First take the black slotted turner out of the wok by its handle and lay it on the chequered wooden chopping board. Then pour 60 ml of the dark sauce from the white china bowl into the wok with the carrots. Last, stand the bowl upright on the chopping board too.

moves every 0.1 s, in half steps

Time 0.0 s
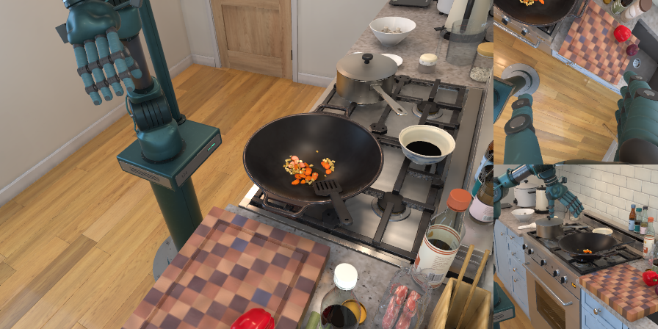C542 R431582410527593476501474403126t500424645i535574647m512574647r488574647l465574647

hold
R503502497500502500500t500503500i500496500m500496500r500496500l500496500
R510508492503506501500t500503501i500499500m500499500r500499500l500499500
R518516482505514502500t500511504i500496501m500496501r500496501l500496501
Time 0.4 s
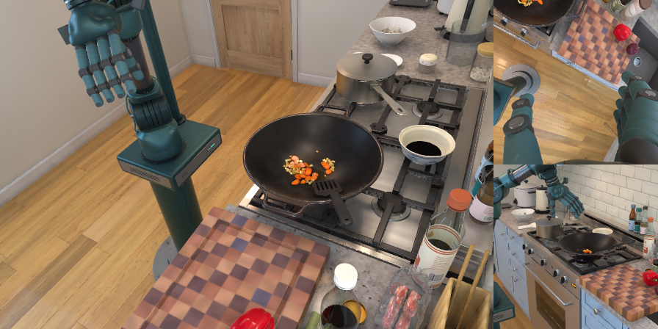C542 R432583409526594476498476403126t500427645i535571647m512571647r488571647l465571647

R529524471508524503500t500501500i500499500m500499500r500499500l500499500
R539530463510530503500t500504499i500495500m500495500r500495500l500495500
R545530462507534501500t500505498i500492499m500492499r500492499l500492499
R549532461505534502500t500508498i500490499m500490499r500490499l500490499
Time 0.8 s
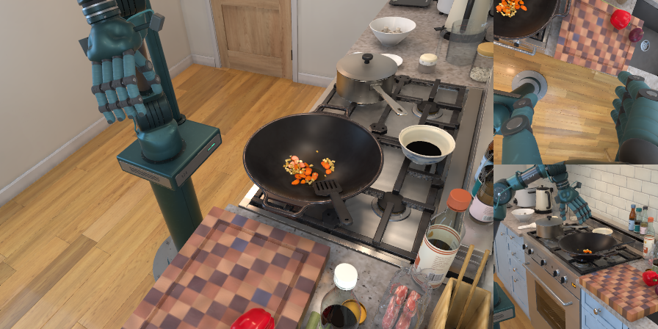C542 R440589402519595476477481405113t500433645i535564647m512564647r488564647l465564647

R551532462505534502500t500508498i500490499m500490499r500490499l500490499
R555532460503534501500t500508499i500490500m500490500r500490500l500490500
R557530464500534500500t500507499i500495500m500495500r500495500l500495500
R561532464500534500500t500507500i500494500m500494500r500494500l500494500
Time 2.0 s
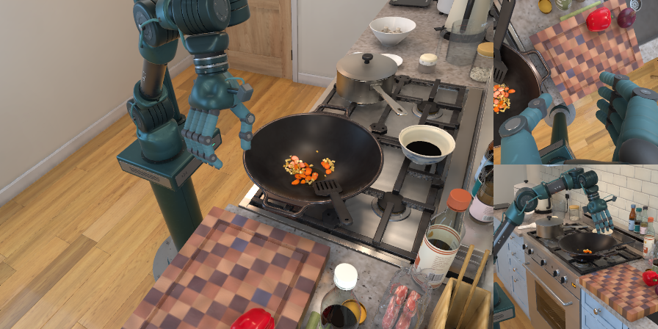C542 R481611383504594467420483443065t500455645i535539646m512539646r488539646l465539646

R584536483492530490500t500508500i500495500m500495500r500495500l500495500
R585536487493530488500t500504499i500496500m500496500r500496500l500496500
R589536490492530486500t500504499
R590538494492528486500t500504499i500499500m500499500r500499500l500499500
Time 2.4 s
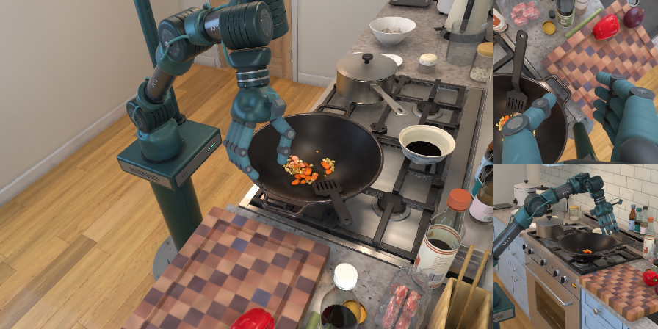C542 R498618381504592461408488462056t500461644i535535647m512535647r488535647l465535647

R592538497492528486500t500511499i500496500m500496500r500496500l500496500
R593540501493528483500t500501500i500499500m500499500r500499500l500499500
R595538505494526481500t500503500i500498500m500498500r500498500l500498500
R596542509494524481500t500498500i500501500m500501500r500501500l500501500
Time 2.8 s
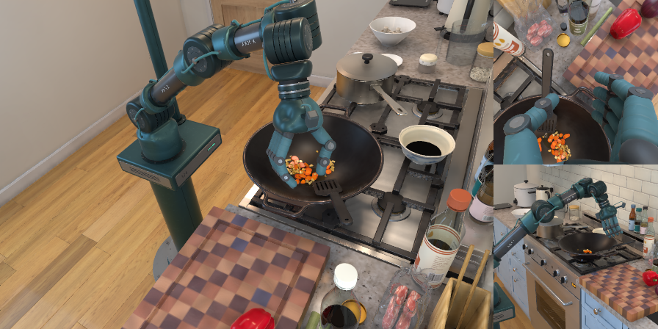C542 R518627382507590456402499482050t500465644i535534647m512534647r488534647l465534647

R591536511494524481500
R575532510495520483500
R551522509497514486500
R528512506
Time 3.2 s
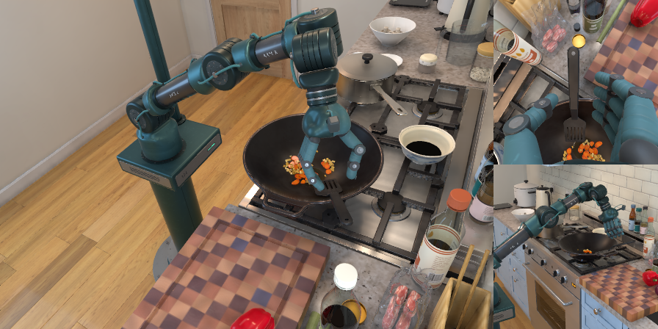C542 R531633384511587453401509494052t500464644i535534647m512534647r488534647l465534647

R511504500
R502500499
hold
hold
R501512493t500502500i500498500m500498500r500498500l500498500
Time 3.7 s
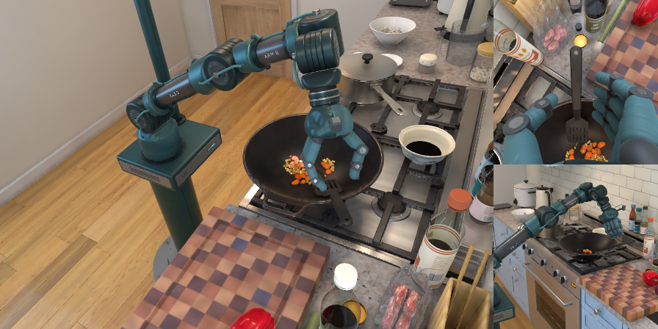C542 R532633384511587453401509494052t500464644i535534647m512534647r488534647l465534647

R502526484t500503500i500499500m500499500r500499500l500499500
R504540477500502500500t500510499i500496500m500496500r500496500l500496500
R503544475t500502500i500497500m500497500r500497500l500497500
R505544474t500504501i500495500m500495500r500495500l500495500
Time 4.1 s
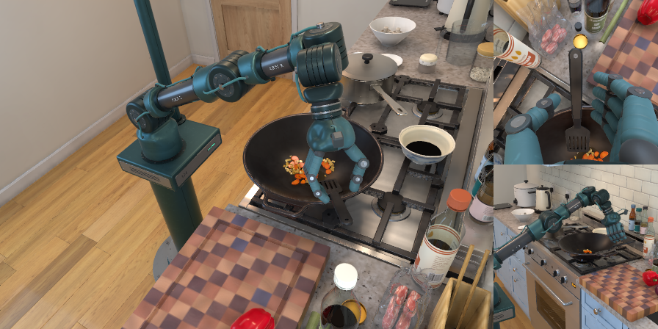C542 R533640380511587452401510495045t500468644i535532647m512532647r488532647l465532647

R504538479t500504501i500495500m500495500r500495500l500495500
R504530483i500495500m500495500r500495500l500495500
R504526488t500503500i500499500m500499500r500499500l500499500
R501516493t500510497i500496499m500496499r500496499l500496499
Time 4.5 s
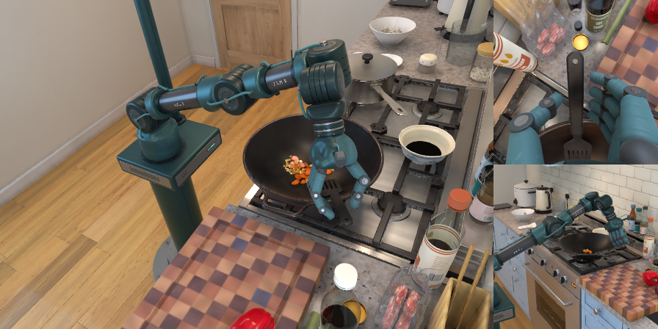C542 R534647376511587452401509495037t500471644i535527647m512527647r488527647l465527647

Rt500501500i500499500m500499500r500499500l500499500
Rt500508498i500497499m500497499r500497499l500497499
Rt500499501i500500501m500500501r500500501l500500501
Rt500503500i500496500m500496500r500496500l500496500
Rt500503501
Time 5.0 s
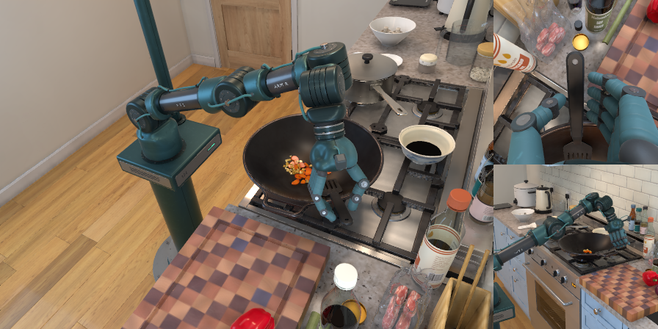C542 R534647376511587452401510495030t500476644i535524647m512524647r488524647l465524647

Ri500495500m500495500r500495500l500495500
Rt500503501i500495500m500495500r500495500l500495500
Rt500504500i500496500m500496500r500496500l500496500
Rt500504500i500495500m500495500r500495500l500495500
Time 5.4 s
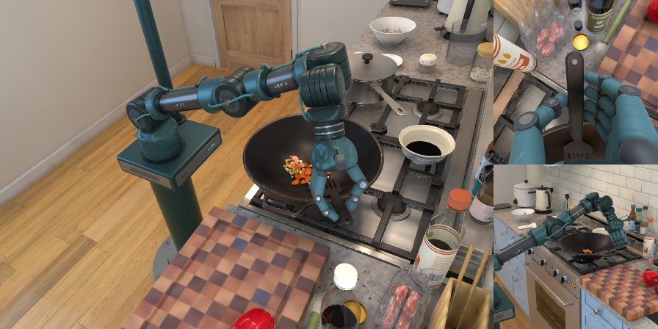C542 R534647376511587452401510495022t500479644i535519646m512519647r488519647l465519646

Rt500499500i500495500m500495500r500495500l500495500
Rt500499500i500495500m500501500r500501500l500495500
Rt500509497i500498499m500498499r500498499l500498499
Rt500519493i500497498m500495498r500495498l500497498
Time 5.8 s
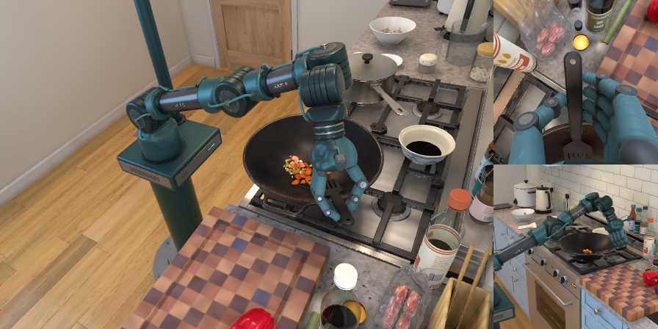C542 R534647376511587452401509495021t500478644i535517647m512518646r488518646l465517647

Rt500526489i500494497m500491497r500491497l500494497
Rt500523490i500492497l500492497
Ri500491497r500490497l500491497
Rm500490497
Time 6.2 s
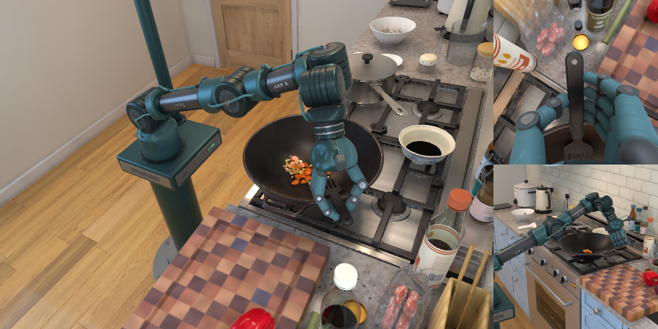C542 R534647376511587452401509495018t500481644i535518646m512518646r488518646l465517646

hold
hold
R500496500502500499500
R498482501
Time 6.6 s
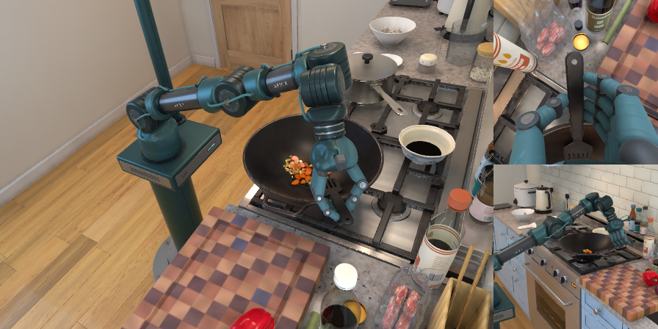C542 R534647376511588453401510495018t500481644i535518646m512518646r488518646l465517646

R490464502504500498500
R470452510511502495500
R445448518520506492500
R425450524528508489500
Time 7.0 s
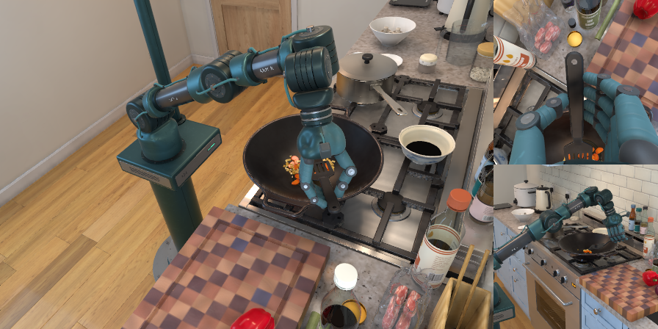C542 R526637379513591461401514499018t500481644i535518646m512518646r488518646l465517646

R416458521532508489500
R407468510529512491500
R399478496525516492500
R399492480517520495500
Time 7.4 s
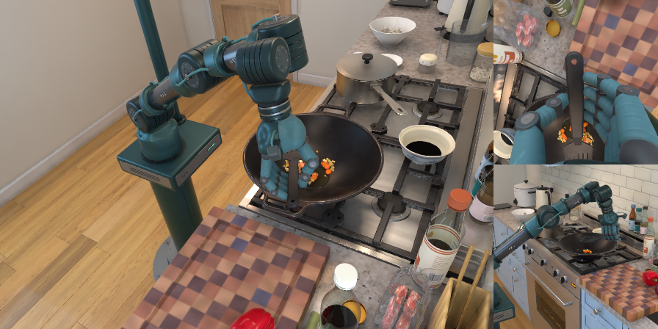C542 R507631380517596477403520511018t500481644i535518646m512518646r488518646l465517646

R396502467511522500500
R402506460507524501500
R400508456505524502500
R401510454505524502500
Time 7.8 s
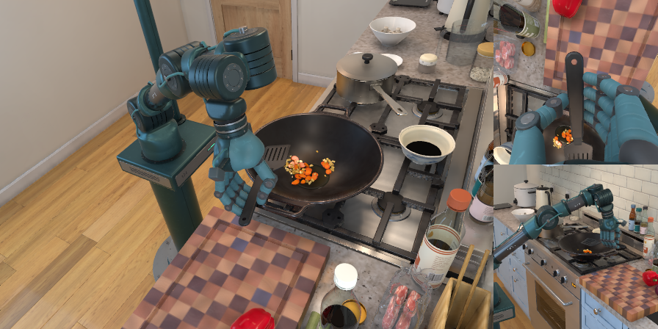C542 R486633371513597479406518529018t500481644i535518646m512518646r488518646l465517646

R402510455504524500500
R402508455504524500500
R402508455505524502500
R402508455505524502500
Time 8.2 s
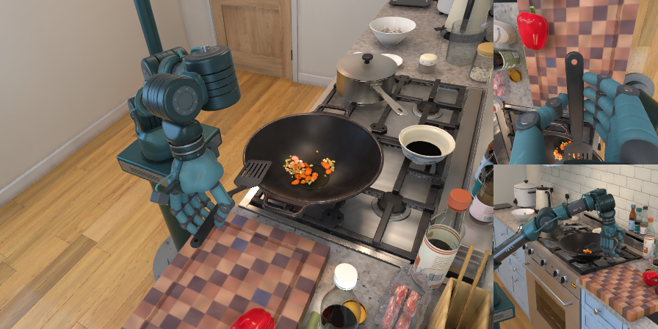C542 R466635361509598481412516545018t500481644i535518646m512518646r488518646l465517646

R401510454505524502500
R407522456507522501500
R416542457510518503500
R435568462514514503500
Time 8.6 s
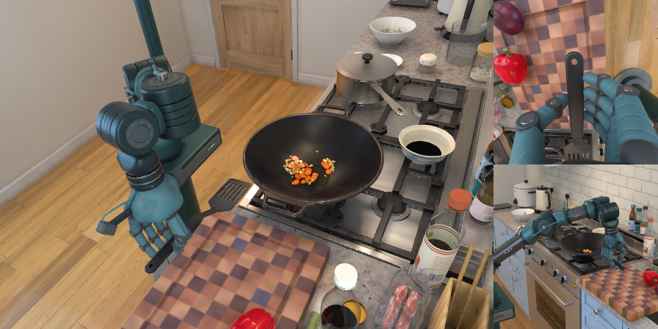C542 R447641352505599486420512558018t500481644i535518646m512518646r488518646l465517646

R457586468518510501500
R478594477520504503500
R489592483519500503500
R495570489513500501500
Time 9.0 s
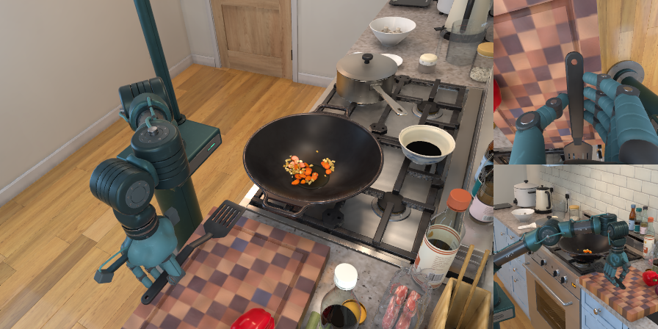C542 R442660348502600500421502562018t500481644i535518646m512518646r488518646l465517646

R497548493509500501500
R498522496
hold
hold
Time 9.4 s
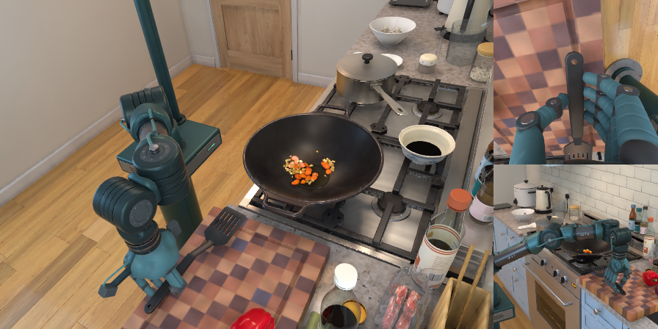C542 R442664347502600503421500562018t500481644i535518646m512518646r488518646l465517646

hold
hold
R500514500
R500528500
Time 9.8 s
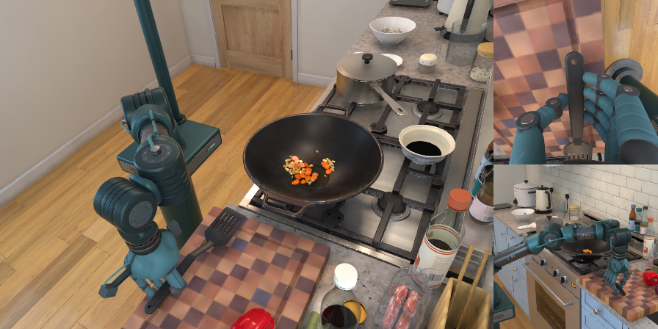C542 R442666347502600502421500562018t500481644i535518646m512518646r488518646l465517646

R502538499
R501532502
R501520502t500520492
hold
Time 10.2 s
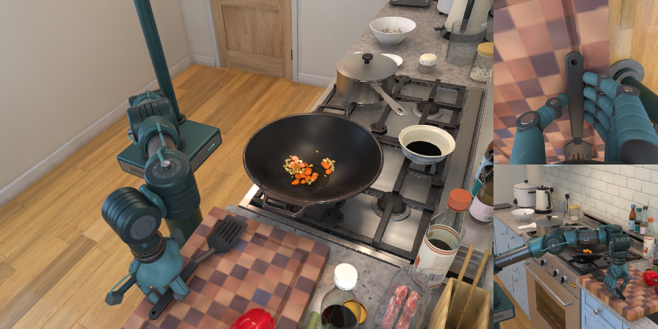C542 R442671347502600502421500562018t500481644i535517646m512518646r488518646l465517646

hold
Rt500516494i500493498m500492498r500492498l500493498
Rt500505498i500498499m500497499r500497499l500498499
Rt500499500i500501500m500501500r500501500l500501500
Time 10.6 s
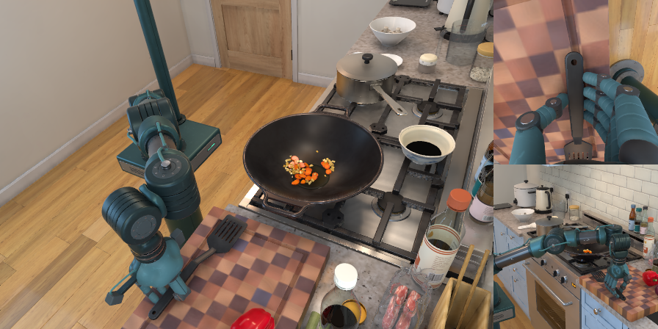C542 R442671347502600502421500562020t500480644i535518646m512518647r488518647l465518647

hold
Ri500501500m500501500r500501500l500501500
Rt500499500i500501500m500501500r500501500l500501500
Rt500497500i500503500m500503500r500503500l500503500
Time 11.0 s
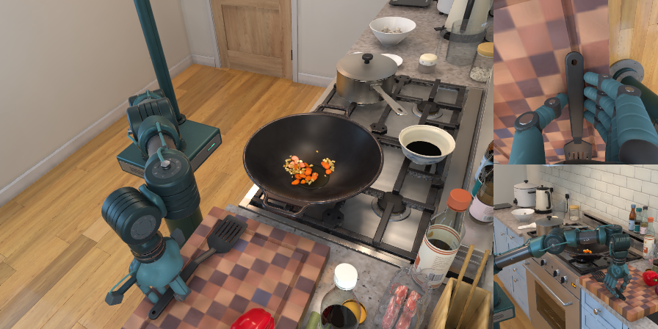C542 R442671347502600502421500562023t500479644i535519647m512520647r488520647l465520647

Rt500493500i500507500m500507500r500506500l500506500
Rt500492500m500506500l500506500
Rt500495500
hold
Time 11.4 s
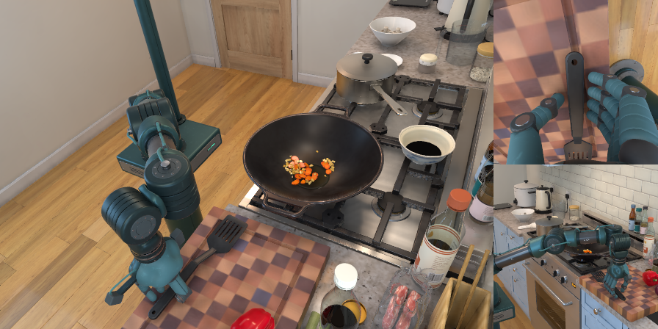C542 R442671347502600503421500562034t500473644i535526647m512526647r488525647l465525647

hold
R500498500t500498500i500501500m500501500r500501500l500501500
R500484500l500501500
R501464502i500501500m500501500r500501500
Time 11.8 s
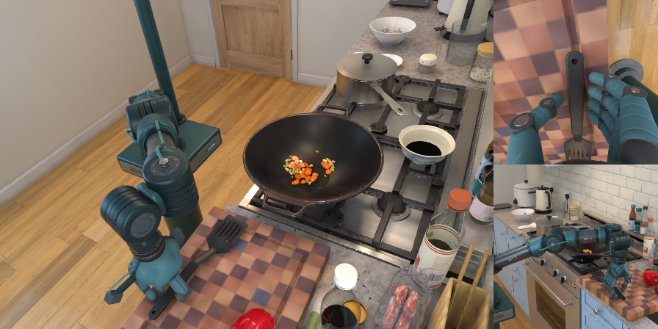C542 R442669347502600503421500562037t500471644i535526647m512526647r488526647l465526647

R510442509497498499500t500498500i500502500m500502500r500502500l500502500
R523428519495496498500
R538418530491494499500i500501500
R546418540488492498500
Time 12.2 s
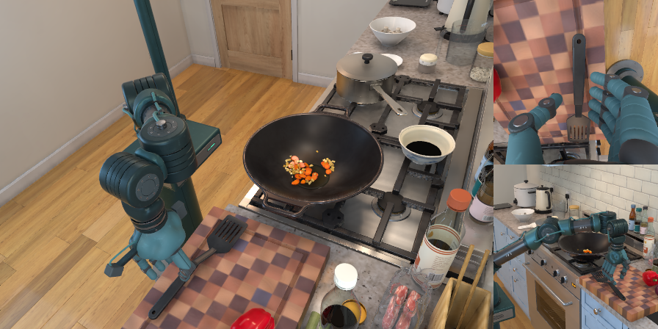C542 R448654352503600498419503559039t500470644i535528647m512528647r488528647l465528647

R555420545488490498500
R552422544488490498500
R550424543488492498500
R545432538490494497500
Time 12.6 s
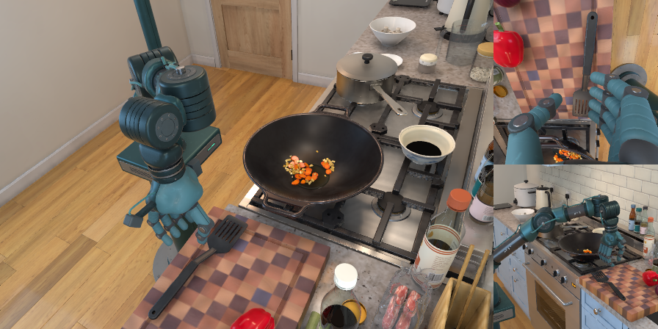C542 R458638360505599490416509553040t500470644i535528647m512528647r488528647l465528647

R535448529493494499500
R523464519496496500500
R513484510
hold
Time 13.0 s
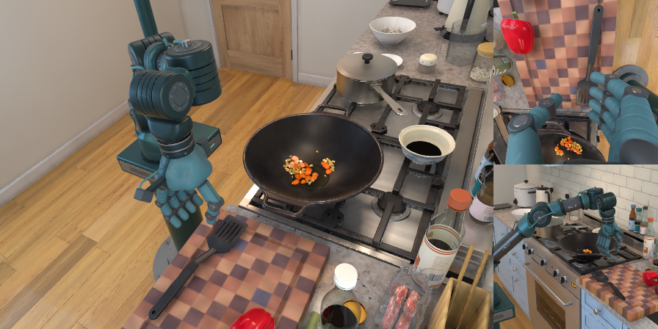C542 R463632364505599487415511551040t500470644i535528647m512528647r488528647l465528647

R500500500
hold
hold
R502500499
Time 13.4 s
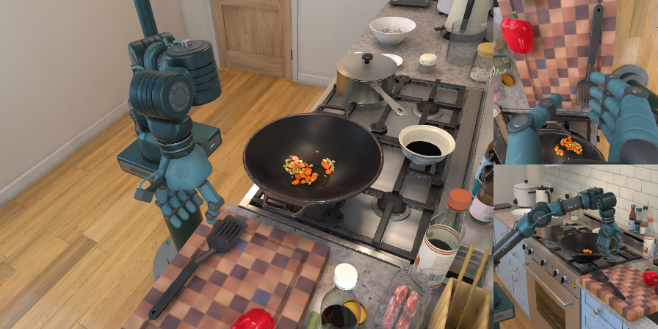C542 R463632364505599487415511551040t500470644i535528647m512528647r488528647l465528647

R509502501498498501500
R523502504498496501500
R540502508498492501500
R557504514497490503500
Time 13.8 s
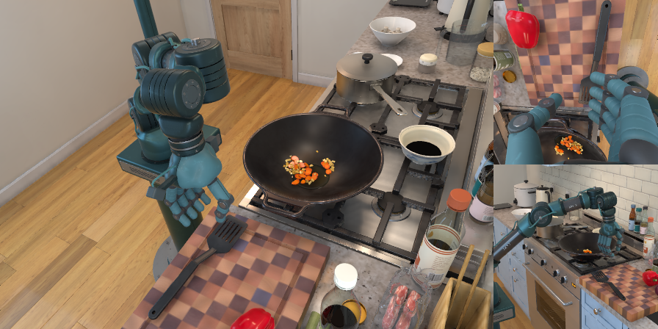C542 R468632365505599486413511547040t500470644i535528647m512528647r488528647l465528647

R577506519495488504500
R592506525493486503500
R606506533493484503500
R618506541490480502500
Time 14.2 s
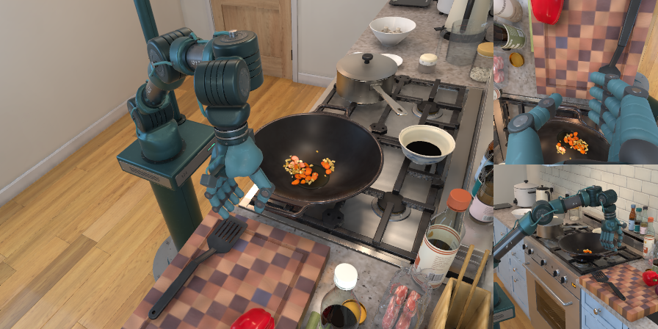C542 R488634371504598482408511538040t500470644i535528647m512528647r488528647l465528647

R630504549490478502500
R640506558489478500500
R643502570488476498500
R653506580488474498500
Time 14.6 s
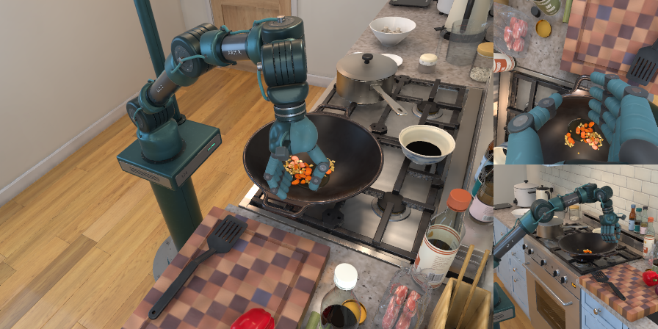C542 R517635385508597475403513520040t500470644i535528647m512528647r488528647l465528647

R653504591488474496500
R648502600490476496500
R646502609491474493500
R636502611491476493500
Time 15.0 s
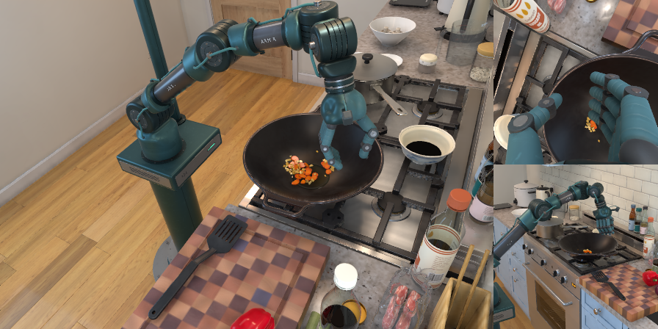C542 R547636406515594470401517501040t500470644i535528647m512528647r488528647l465528647

R629504616493476492500
R616502615493478492500
R601502610494480491500
R587500603496482491500
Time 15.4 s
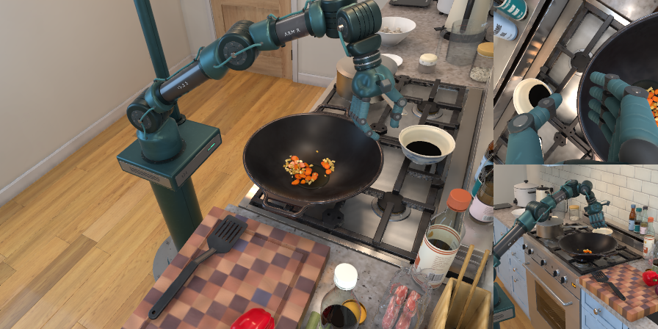C542 R570637430525591468403522486040t500470644i535528647m512528647r488528647l465528647

R574502591497484493500
R558500578498486494500
R543500563498490494500
R530500542500494496500
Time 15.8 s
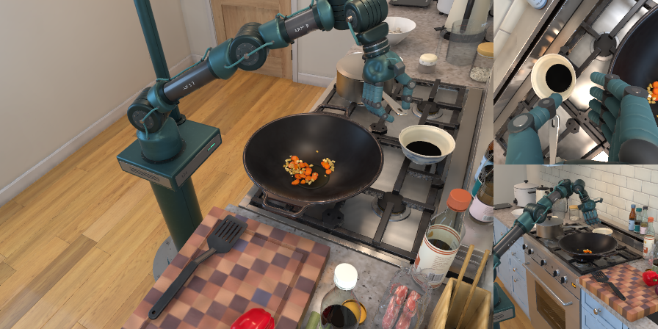C542 R581637446532590469406525477040t500470644i535528647m512528647r488528647l465528647

R515500522501496497500
R505498507
hold
R500500500
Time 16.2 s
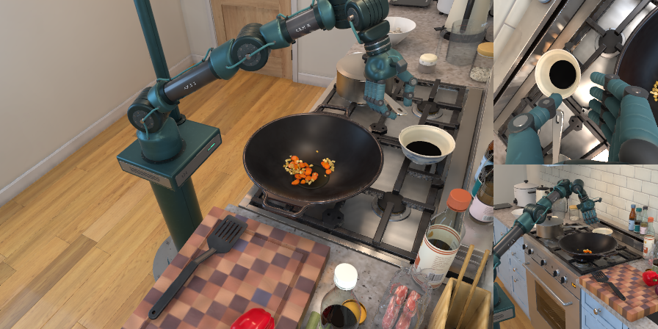C542 R582637448533590470407526476040t500470644i535528647m512528647r488528647l465528647

hold
hold
R499500498498500501500
R500502494
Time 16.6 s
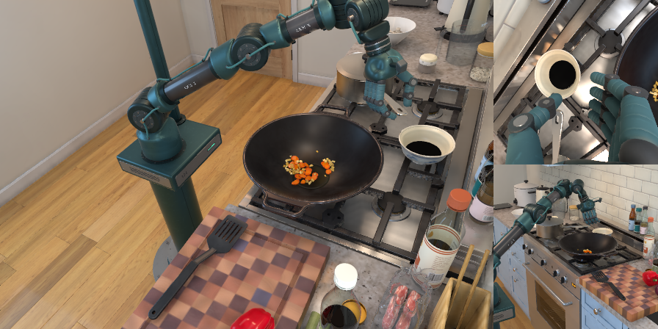C542 R582637447533590469406526476040t500470644i535528647m512528647r488528647l465528647

R502504488496500502500
R503506481494502502500
R504506479494504500500
R506510478493502499500
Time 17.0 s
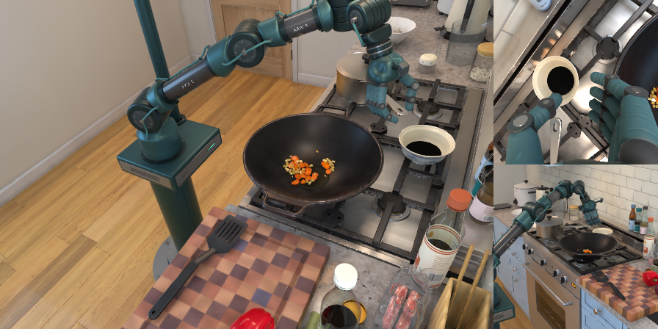C542 R583638444531589466406524476040t500470644i535528647m512528647r488528647l465528647

R510518481493502499500
R510520487495500498500
R509522494498500494500
R508530503501498493500
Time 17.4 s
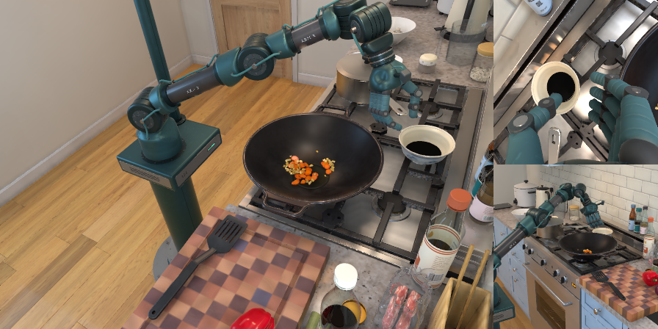C542 R584643441534587464407526475040t500470644i535528647m512528647r488528647l465528647

R505530511503498492500
R502528514504498494500
R500526517507500495500
R500520515507500495500
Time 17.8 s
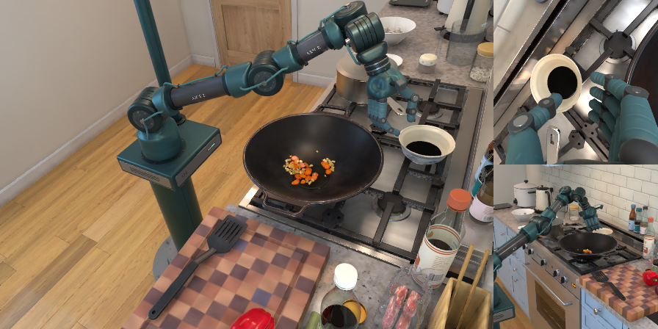C542 R585648445538586467408531476040t500470644i535528647m512528647r488528647l465528647

R497512510
R498504505
hold
hold
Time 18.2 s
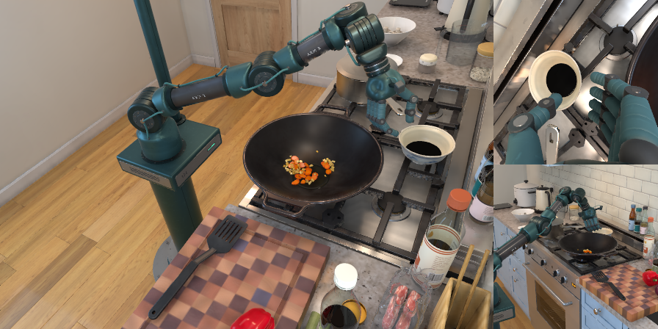C542 R585649445538587468408531476040t500470644i535528647m512528647r488528647l465528647

R500502500501498491500
R500502500503498486500
hold
hold
